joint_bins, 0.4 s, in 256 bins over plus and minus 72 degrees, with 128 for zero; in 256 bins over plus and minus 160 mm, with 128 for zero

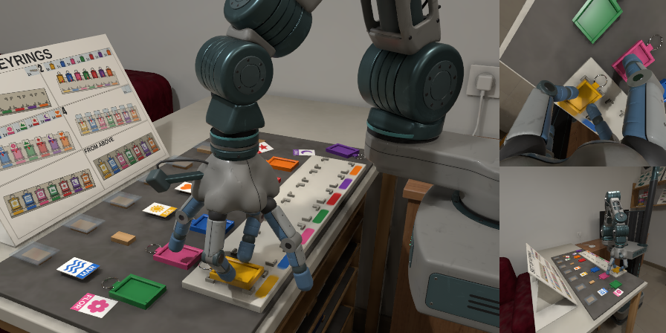R joints 7 -66 12 129 0 39 149, 381 231 888, 0 -1 -100, -1 -100 1, 26, tips 0 -23 156, 98 0 155, 0 22 156, -98 0 155. Torso joints 592. Camera 106 743 1276, 41 -82 -39, -89 -45 0

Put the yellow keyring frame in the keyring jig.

128 128 129 128 128 127 128 18 128 128 128 129 128 128 128 128 128 127 128 128 128
